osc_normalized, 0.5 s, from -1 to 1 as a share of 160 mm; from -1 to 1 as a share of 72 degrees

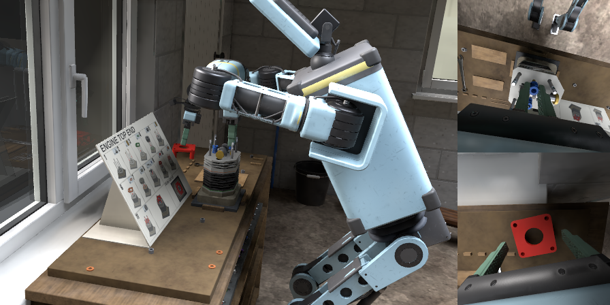R 654 -464 98, 17 4 -98, 21 -98 0, 108. L 386 -60 224, -1 0 -100, -1 100 0, 16. Base. Camera 128 1473 665, 16 -94 -29, -98 -19 7

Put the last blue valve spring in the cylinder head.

[0.000, 0.000, 0.000, 0.000, 0.000, 0.000, -0.97, 0.000, -0.001, -0.066, 0.000, 0.000, 0.000, 1.00, 0.000, 0.000, 0.000]
